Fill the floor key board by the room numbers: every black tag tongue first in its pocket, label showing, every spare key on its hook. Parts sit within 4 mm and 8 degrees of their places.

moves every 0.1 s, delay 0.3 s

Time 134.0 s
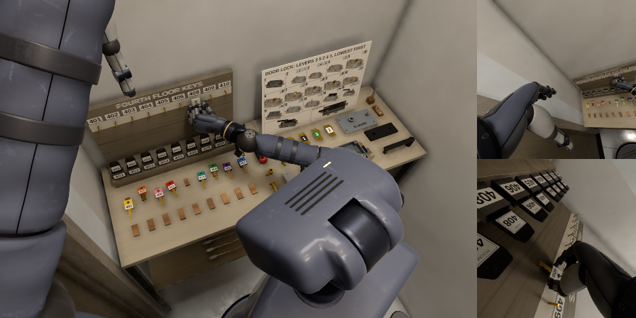C557 R470707438464496593407498464014t515526625i515565626m506545564r490542557l478541552e586707378 L458572334500600500572500431096t515512623i521394624m504394625r487393622l472396602e455574258

Rt500496500i500504500
Rt501496500i500507500m500501503r500500502l500499502
Rt501498500m500501504r500501504l501498503
Rm500500506r500499506l501499505
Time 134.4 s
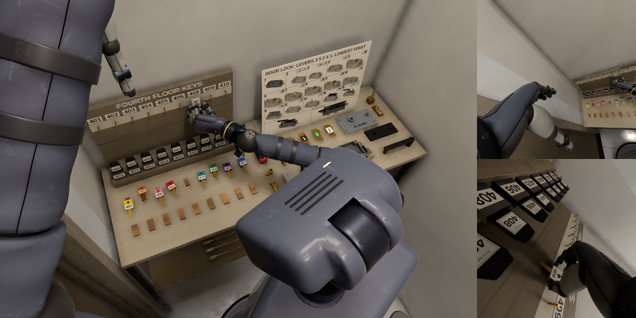C557 R470708438464496593407498464018t514523625i515567626m506545564r490541558l478541552e586707378 L458572334500600500572500431096t515512623i521394624m504394625r487393622l472396602e455574258

Rm500499505
Ri500499500m500499505r500499504l500500503
Rm500499504
Rm500500502r500500502l500500502
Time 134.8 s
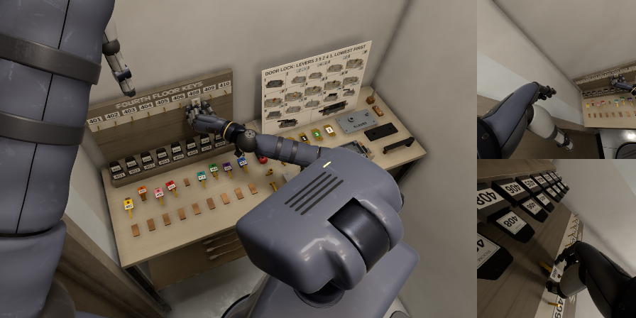C557 R470708438464496593407498464024t515520625i515574626m506545569r490541563l479539556e586707378 L458572334500600500572500431096t515512623i521394624m504394625r487393622l472396602e455574258

Rm500500501
hold
hold
R504499490
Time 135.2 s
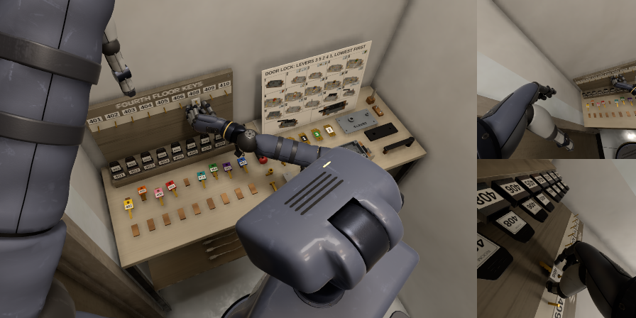C557 R470707438464496593407498464023t515520625i515573626m506544574r490540566l479539560e586707378 L458572334500600500572500431096t515512623i521394624m504394625r487393622l472396602e455574258

R508499480499500499500
R511501471494501498500
R512504465488501496500i500500499
R511508462481501494500
R510512464478501492500m500500501
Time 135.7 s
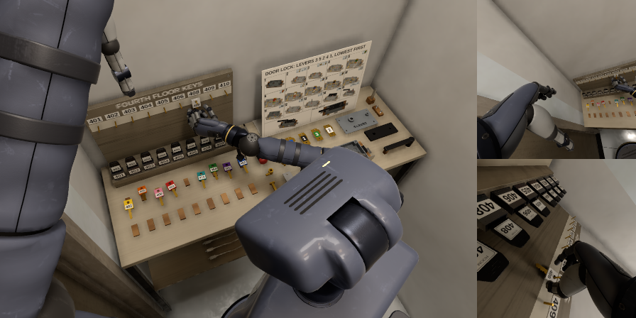C557 R472708431464500593407498464023t515520625i515573626m507544574r490540566l479539560e590706379 L458572334500600500572500431096t515512623i521394624m504394625r487393622l472396602e455574258

R507517469477501491500
R504520475476501491500
R501522482476502491500
R499523488476502491500
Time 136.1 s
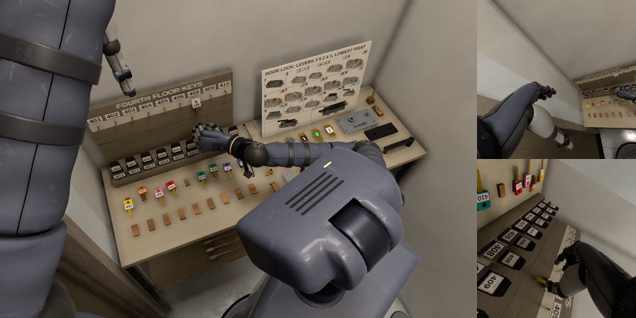C557 R476714415467531589406497466023t515520625i515573625m507544574r490540566l479539560e594698384 L458572334500600500572500431096t515512623i521394624m504394625r487393622l472396602e455574258

R497525491476501492500
R497525491476501492500
R497526491475501491500
R497526492475501491500
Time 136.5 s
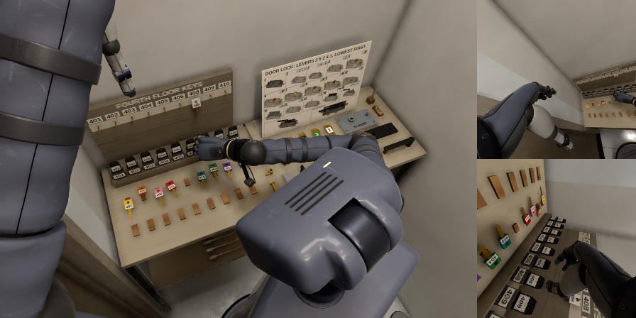C557 R476725408475563573405497469023t515520625i515573625m507544574r490540566l479539560e590695388 L458572334500600500572500431096t515512623i521394624m504394625r487393622l472396602e455574258

R498527492476502492500
R497526492477502492500
R497524492478501493500
R497520494481501494500
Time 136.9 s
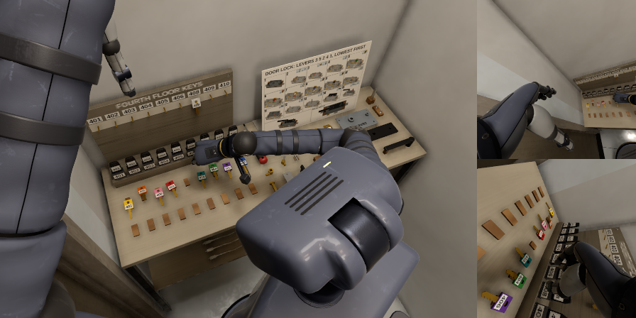C557 R476738404485588546404499472023t515520625i515573625m507544575r490540566l479539560e585693391 L458572334500600500572500431096t515512623i521394624m504394625r487393622l472396602e455574258

R499515495486501495500
R500509497491500497500e493499502
R500504498496500499500e497498502
hold
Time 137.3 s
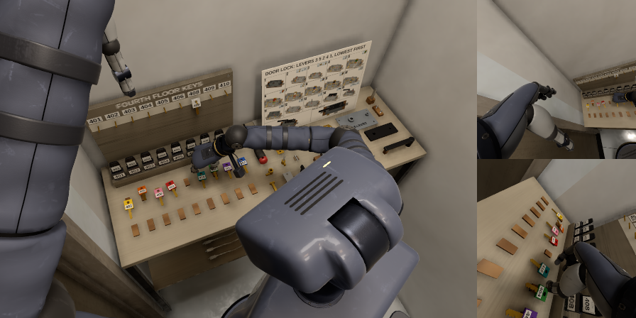C557 R475747400494598521403500474023t515520625i515573625m507544575r490540566l479539560e579694392 L458572334500600500572500431096t515512623i521394624m504394625r487393622l472396602e455574258

hold
R500500500
hold
hold
hold
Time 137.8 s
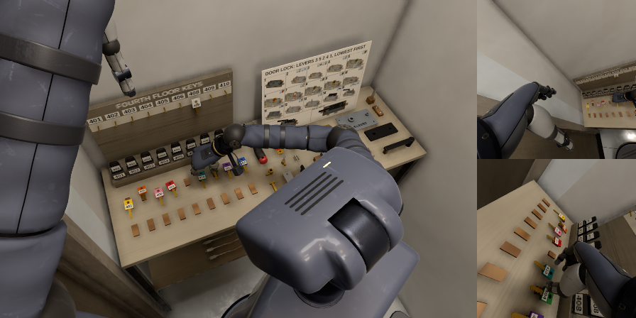C557 R475748400495598517403500474023t515520625i515573625m507544575r490540566l479539560e578693392 L458572334500600500572500431096t515512623i521394624m504394625r487393622l472396602e456574258

R495511501
R490522502500499500500
R491524502
R496518501
R499510500
hold
